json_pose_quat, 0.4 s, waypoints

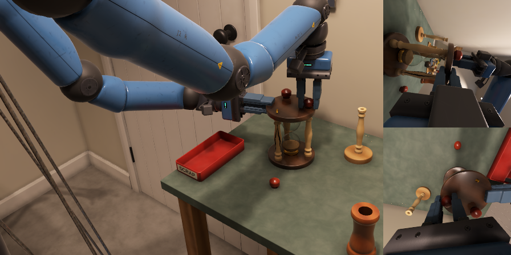R 654 -84 169, 0 0 -100, -54 84 0, 24. L 609 4 146, 45 -89 0, 0 0 100, 13. Base. Camera -96 -718 718, 46 72 -52, 79 -60 -12
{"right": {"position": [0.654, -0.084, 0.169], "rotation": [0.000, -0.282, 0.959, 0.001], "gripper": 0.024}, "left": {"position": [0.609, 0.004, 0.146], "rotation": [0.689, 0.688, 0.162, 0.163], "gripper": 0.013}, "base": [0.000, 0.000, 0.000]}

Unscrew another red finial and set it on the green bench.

{"right": {"position": [0.653, -0.084, 0.169], "rotation": [0.000, -0.667, 0.745, 0.001], "gripper": 0.000}, "left": {"rotation": [0.688, 0.687, 0.164, 0.164], "gripper": 0.000}}
